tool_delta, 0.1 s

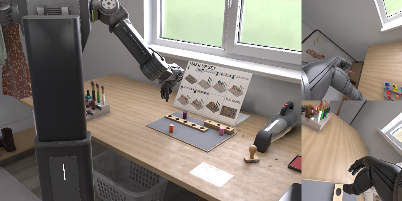R 80 623 1638, -1 100 -1, -31 0 95, 33, tips 13 16 105, 20 62 105, 5 62 105, -8 34 56, -18 33 50. L -488 160 1829, 0 100 0, 13 0 -99, 81, tips 13 10 103, 18 -89 104, 3 -90 105, -11 -90 102, -24 -88 86. Base. Camera 1511, 0 36 93, 100 0 0

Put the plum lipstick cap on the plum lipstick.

R437477529500499512500t500500500i500500500m500499500l500500500 L500500500500500500500
